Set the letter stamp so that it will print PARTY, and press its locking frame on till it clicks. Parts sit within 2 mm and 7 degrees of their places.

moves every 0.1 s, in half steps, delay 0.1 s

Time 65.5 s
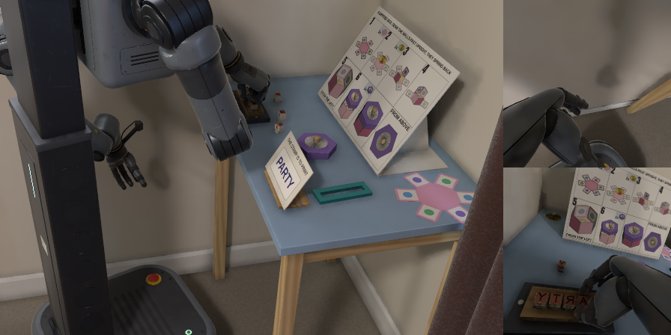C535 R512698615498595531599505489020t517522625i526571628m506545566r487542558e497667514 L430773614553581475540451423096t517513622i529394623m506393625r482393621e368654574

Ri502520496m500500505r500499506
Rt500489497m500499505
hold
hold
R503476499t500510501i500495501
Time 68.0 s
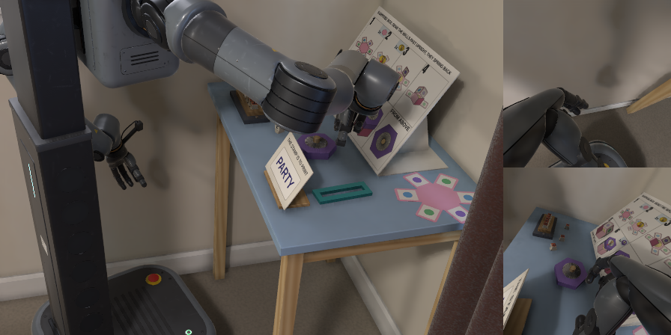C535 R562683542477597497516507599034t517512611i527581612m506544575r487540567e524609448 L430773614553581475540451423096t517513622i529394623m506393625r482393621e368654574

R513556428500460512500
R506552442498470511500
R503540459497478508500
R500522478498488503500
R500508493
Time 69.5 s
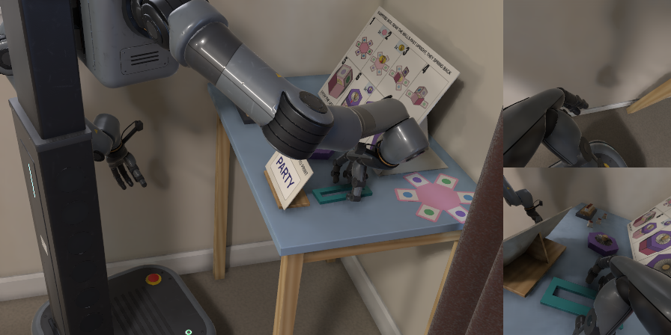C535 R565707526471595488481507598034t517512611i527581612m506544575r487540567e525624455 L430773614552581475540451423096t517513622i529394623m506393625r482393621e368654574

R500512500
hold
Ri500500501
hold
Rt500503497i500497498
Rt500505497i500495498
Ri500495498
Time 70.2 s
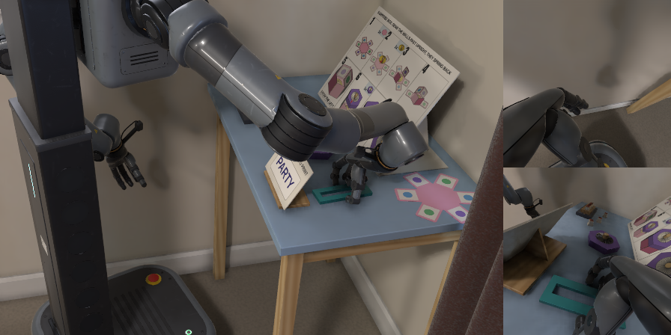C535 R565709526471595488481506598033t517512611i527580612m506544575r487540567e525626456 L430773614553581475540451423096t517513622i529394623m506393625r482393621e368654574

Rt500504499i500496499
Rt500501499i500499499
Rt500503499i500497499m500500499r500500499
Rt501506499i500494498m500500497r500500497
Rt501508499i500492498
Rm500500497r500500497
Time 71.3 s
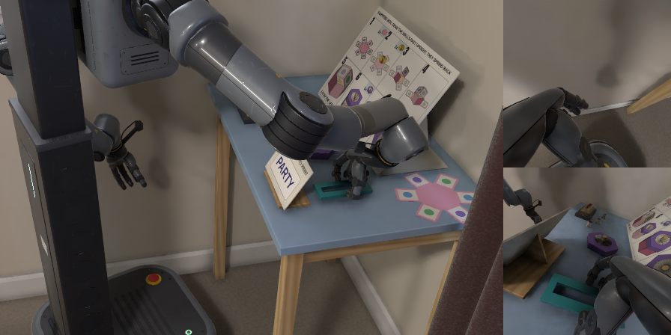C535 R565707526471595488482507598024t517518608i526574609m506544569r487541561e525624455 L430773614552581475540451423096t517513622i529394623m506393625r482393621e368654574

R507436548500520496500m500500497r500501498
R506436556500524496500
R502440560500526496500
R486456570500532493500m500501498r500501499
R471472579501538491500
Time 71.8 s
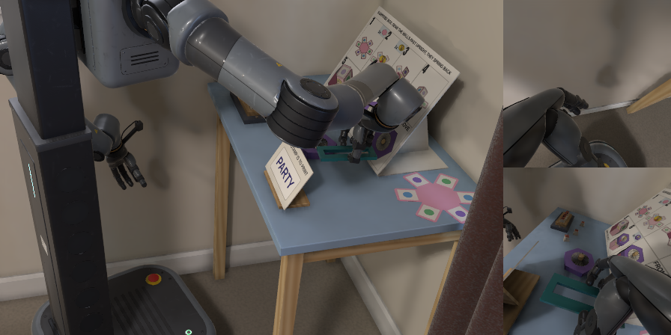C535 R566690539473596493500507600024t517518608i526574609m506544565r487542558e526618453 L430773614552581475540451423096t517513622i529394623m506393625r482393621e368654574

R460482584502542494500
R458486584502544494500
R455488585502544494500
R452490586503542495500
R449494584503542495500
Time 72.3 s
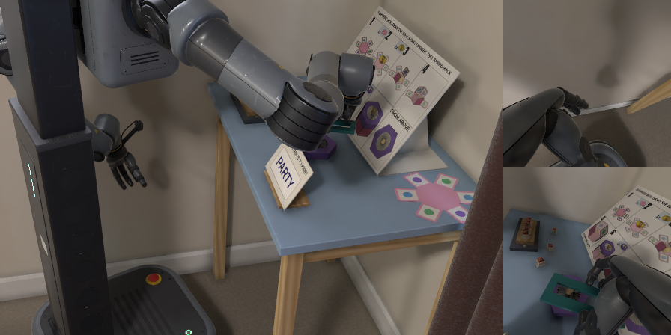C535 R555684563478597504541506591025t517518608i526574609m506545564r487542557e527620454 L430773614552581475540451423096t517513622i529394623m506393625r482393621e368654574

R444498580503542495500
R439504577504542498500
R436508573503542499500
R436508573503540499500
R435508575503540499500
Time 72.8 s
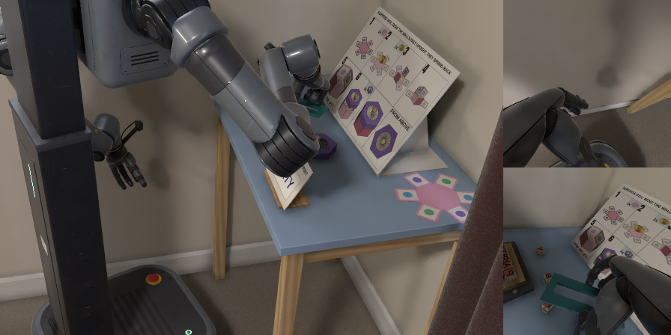C535 R540684584483597514572503569025t517518608i526574609m506545564r486542557e523642467 L430773614552581475540451423096t517513622i529394623m506393625r482393621e368654574

R435508575504540500500
R434508574503540502500e467556595
R436508570503538502500
R442510568503536502500
R454516556502530504500
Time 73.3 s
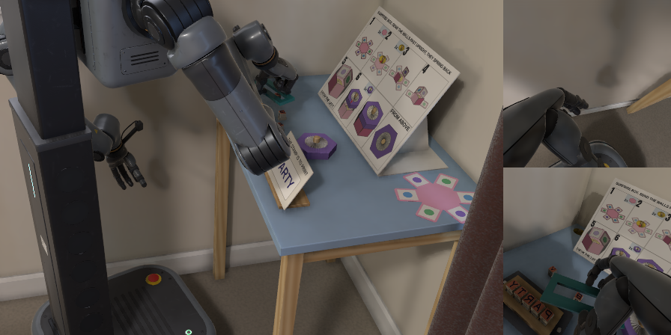C535 R523686604488596524592502538025t517518608i526574609m506545564r486542557e514659492 L430773614552581475540451423096t517513622i529394623m506393625r482393621e368654574

R466522545502524504500
R475526539503520502500
R477530535503518502500e478508541
R478530534502516504500e481504540
R482526531501516503500
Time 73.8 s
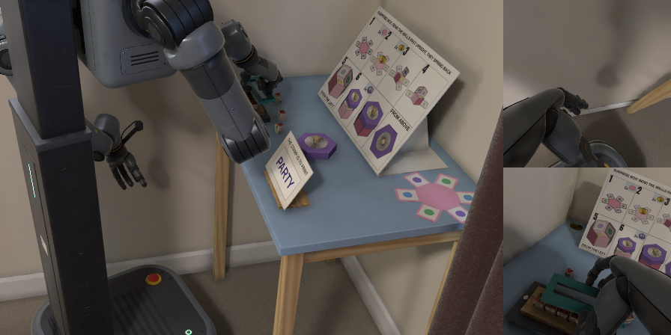C535 R515693616490595528598505518025t517518608i526574609m506545564r487542557e505664508 L430773614552581475540451423096t517513622i529394623m506393625r482393621e368654574

R489514517502510501500
R497504505
hold
hold
hold
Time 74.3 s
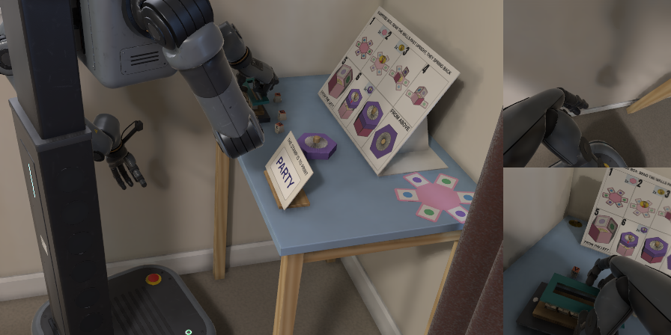C535 R513695620491595530599506512025t517518608i526574609m506545564r486542557e502664513 L430773614552581475540451423096t517513622i529394623m506393625r482393621e368654574

R494502501496498507500
R488504504494498513500
R487504506496498514500
R488506504495498511500
hold
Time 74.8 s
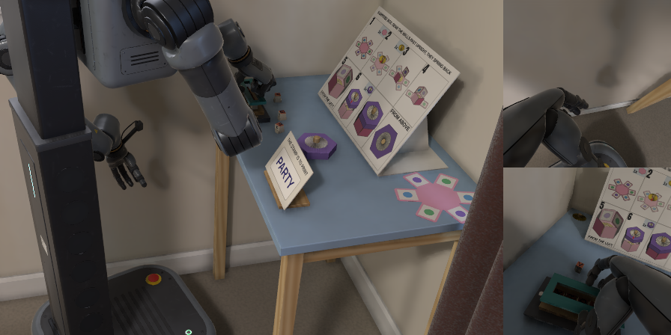C535 R511697621482595526598514513025t517518608i526574609m506545564r487542557e501665515 L430773614553581475540451423096t517513622i529394623m506393625r482393621e368654574

hold
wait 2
R497500501499502497500
R497502501
R497504501
R500508500
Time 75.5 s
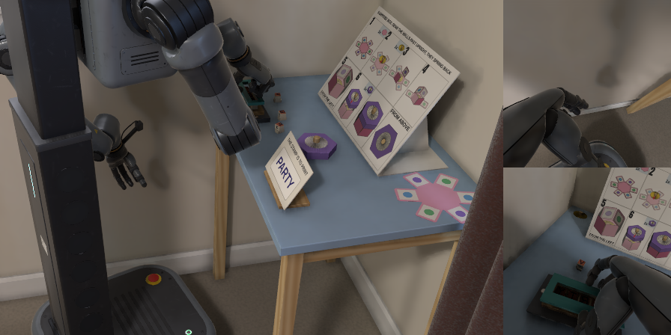C535 R510697621482595525598515512025t517518608i526574609m506545564r487542557e501665516 L430773614552581475540451423096t517513622i529394623m506393625r482393621e368654574

R500510500
R500510500
R500510500
R498512499
R498512499
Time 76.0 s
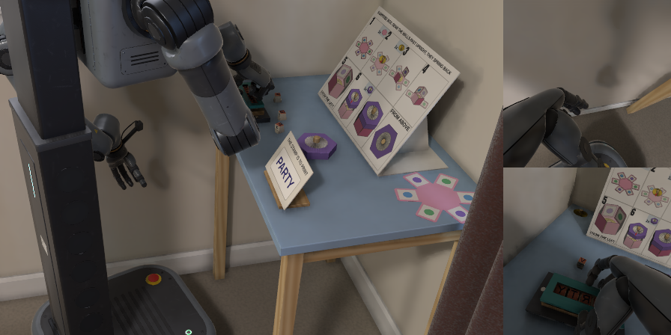C535 R510700621482595525598515512025t517518608i526574609m506545564r487542557e500665516 L430773614552581475540451423096t517513622i529394623m506393625r482393621e368654574

R500510500
R500510500
R500508500
hold
hold
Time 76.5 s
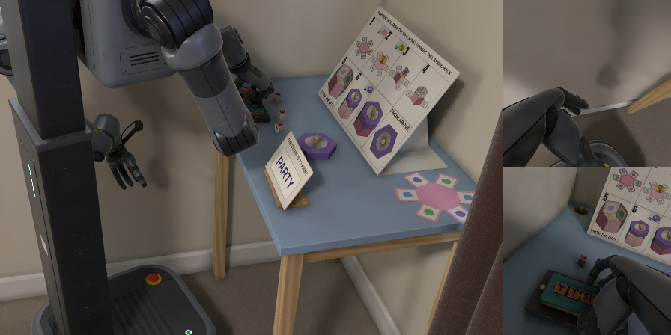C535 R510702621483595525598515512025t517518608i526574609m506545564r486542557e500665515 L430773614552581475540451423096t517513622i529394623m506393625r482393621e368654574

hold
R498506499t501506499i499494499
Rt501502500i500498500
Rt500499500i500501500
Rt500498500i500501500
R500502500t500497500i500502500
Rt500497501i500502500
R500494500t500494505i501506505m500500502r500499501
R500488500m500499505r500499505
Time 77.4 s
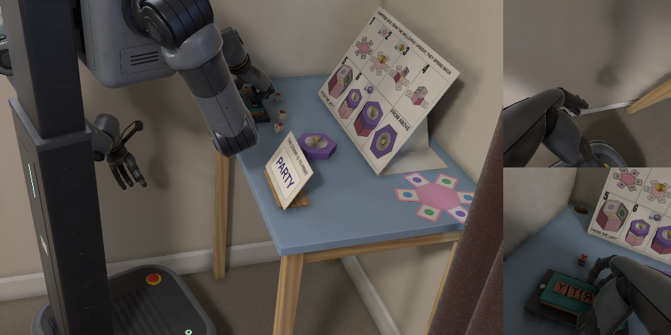C535 R510702621482595525598515512029t517515608i527576609m506545564r487542557e500665515 L430773614553581475540451423096t517513622i529394623m506393625r482393621e368654574

R499470502i500504504m500500506r500499505
R498448499m500500506r500499506e509494508
R496428488m500500506r500499505e512494503
R492418471e508498495
R487418454m500500503r500500502e503502485
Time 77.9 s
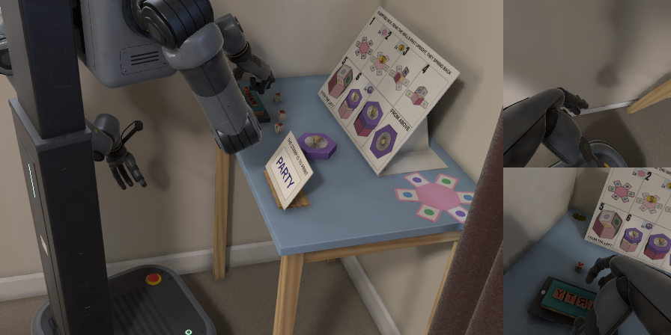C535 R510694620483595525598515512037t517510613i527582614m506544571r487541564e501664516 L430773614552581475540451423096t517513622i529394623m506393625r482393621e368654574

R485430443e501506477
R486446448e500506478
R489460462
R494478480
hold
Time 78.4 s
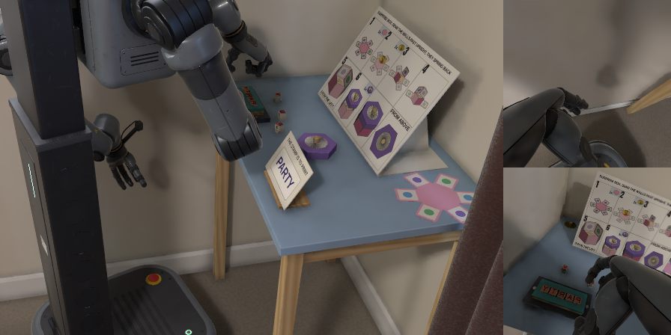C535 R506674607483595526598515512036t517510613i527582614m506544575r487540566e502665511 L430773614553581475540451423096t517513622i529394623m506393625r482393621e368654574

hold
hold
hold
hold
hold
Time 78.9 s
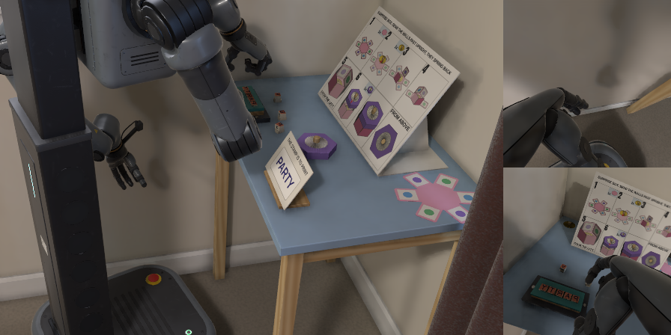C535 R506674607482595525598515512036t517510613i527582614m506544575r487540566e501665511 L430773614552581475540451423096t517513622i529394623m506393625r482393621e368654574

hold
hold
hold
hold
hold
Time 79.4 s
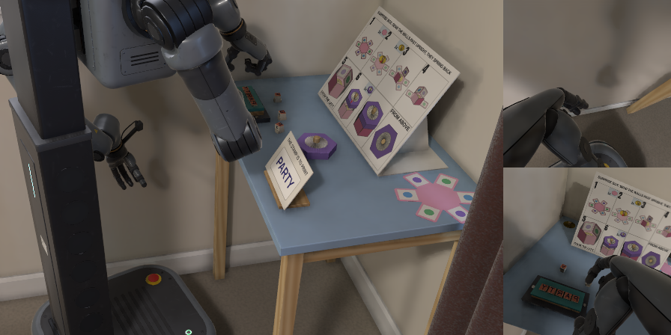C535 R506674607482595525598515512036t517510613i527582614m506544575r487540566e501665511 L430773614552581475540451423096t517513622i529394623m506393625r482393621e368654574

done
